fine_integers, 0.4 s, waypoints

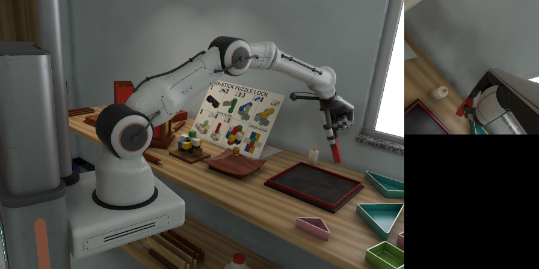R 925 -16 136, 13 -24 -96, 94 35 4, 9, tips 21 44 176, 22 85 179, 9 62 98, -14 58 87, -31 57 79. Base. Camera -270 -795 585, 55 77 -33, 82 -57 5
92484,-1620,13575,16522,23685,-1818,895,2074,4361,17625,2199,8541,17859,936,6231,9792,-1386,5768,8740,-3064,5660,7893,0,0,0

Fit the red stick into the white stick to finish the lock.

90844,-1981,14729,16222,23628,-2157,0,2081,4660,17555,2227,8214,17750,927,6238,9811,-1406,5756,8724,-2943,5604,7861,12,-24,0
